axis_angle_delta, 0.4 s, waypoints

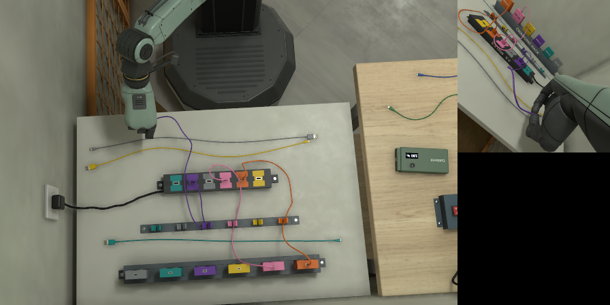R 491 -260 919, 1 -17 -99, 100 5 0, 0, tips 22 46 128, 25 66 130, 8 54 77, -13 51 68. Base. Camera 860 -53 2269, -20 1 -98, 5 100 0

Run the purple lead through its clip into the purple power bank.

position: -2.4 -0.1 -1.2; rotation: 0.26 0.06 -0.96 25.5; gripper: 0.0; thumb: 0.1 0.3 -0.1; index: 0.0 -0.3 -0.2; middle: 0.0 0.0 0.0; ring: 0.0 0.0 0.0
base: 0.0 0.0 0.0
